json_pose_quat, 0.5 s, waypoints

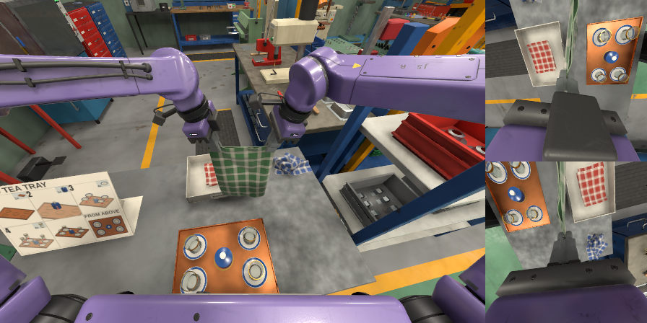R 459 -79 1214, 12 24 -96, 98 14 15, 3. L 459 78 1215, 12 -21 -97, -98 13 -15, 3. Base. Head 0 50. Camera 128 1 1542, 64 0 -77, 0 -100 0
{"right": {"position": [0.459, -0.079, 1.214], "rotation": [0.034, -0.644, -0.753, -0.130], "gripper": 0.003}, "left": {"position": [0.459, 0.078, 1.215], "rotation": [0.023, 0.649, -0.751, 0.121], "gripper": 0.003}, "base": [0.000, 0.000, 0.000], "head": [0.002, 0.872]}

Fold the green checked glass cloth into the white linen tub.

{"right": {"position": [0.458, -0.080, 1.214], "rotation": [0.034, -0.644, -0.753, -0.131], "gripper": 0.001}, "left": {"position": [0.458, 0.078, 1.215], "rotation": [0.022, 0.650, -0.750, 0.121], "gripper": 0.000}, "base": [0.035, 0.003, 0.170]}
